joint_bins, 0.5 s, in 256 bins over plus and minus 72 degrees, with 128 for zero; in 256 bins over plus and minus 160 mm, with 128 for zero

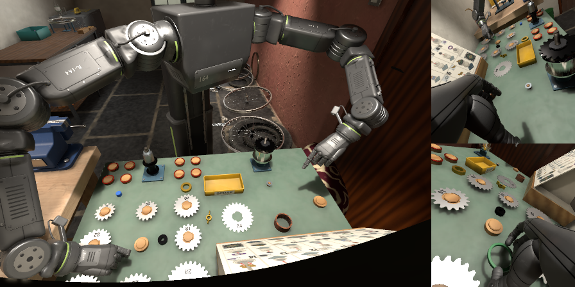R joints 47 82 -95 69 153 -57 -105, 316 -500 822, -18 10 -98, 53 85 0, 24, tips 13 15 90, 13 64 91, 6 37 54, -9 36 48, -18 35 44. L joints 82 44 -105 89 124 -55 -64, 469 130 930, -15 2 -99, 8 100 1, 60, tips 13 11 103, 13 -87 104, 5 -36 62, -9 -34 55, -18 -33 50. Torso joints 789. Base. Camera 637 -395 1404, -60 44 -66, 59 80 0

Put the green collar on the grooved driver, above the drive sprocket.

131 133 132 174 97 152 166 28 128 128 128 128 128 128 128 128 128 128 128 128 128 128 128 128 128 128 128 128 128 128 191 128 128 128 128 128 128 128 128 128 128 128 128 128 128 128 128 128 128 128
